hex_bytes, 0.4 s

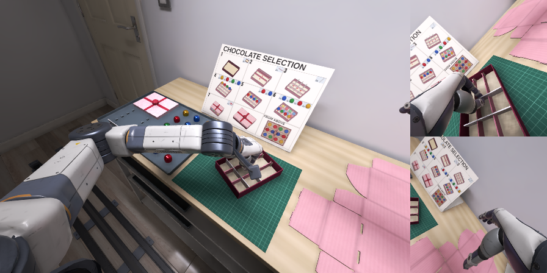R 420 211 245, 0 100 0, 27 0 96, 96, tips 15 -12 123, 21 106 124, 4 106 125, -13 107 122, -28 104 102. L 138 453 328, 9 99 7, -82 11 -57, 0, tips 15 -40 124, 16 -54 126, 7 -44 69, -10 -41 61, -22 -39 56. Base. Head 15 44. Camera 483, 0 70 72, 100 0 0

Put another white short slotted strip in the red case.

8008008008008008000008008008008008008008008008008008008008008008007F77D6826800800800FFF800800800800800800800800800800800800800800800800800800800800
